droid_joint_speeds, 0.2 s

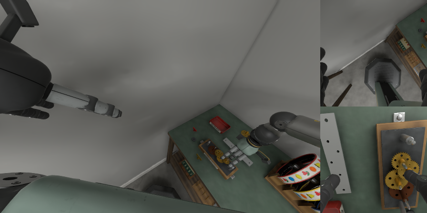R joints 85 72 -106 112 -70 -9 0, 412 -392 112, 0 1 -100, -63 78 1, 92, tips 0 -58 146, 23 103 129, 0 51 147, -23 103 129. L joints 23 133 64 144 -66 67 -82, 243 194 594, 42 0 -91, 1 -100 0, 126, tips 0 76 145, 23 -74 147, 0 -74 147, -23 -74 147. Torso joints 846. Base. Camera 130 11 751, 66 10 -74, 15 -99 0

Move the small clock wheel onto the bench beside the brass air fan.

[-0.01, -0.01, 0.04, 0.48, -0.14, -0.20, 0.48, 0.41, 0.000, 0.023, -0.002, 0.000, 0.000, 0.000, 0.000, -0.036, 0.000, 0.000, 0.000, 0.000, 0.00, 0.00, 0.00, 0.00, 0.00, 0.00, 0.00, 0.00, 0.000, 0.000, 0.000, 0.000, 0.000, 0.000, 0.000, 0.000, 0.000, 0.000, 0.000, 0.000, 0.000, 0.000, 0.000, 0.00]
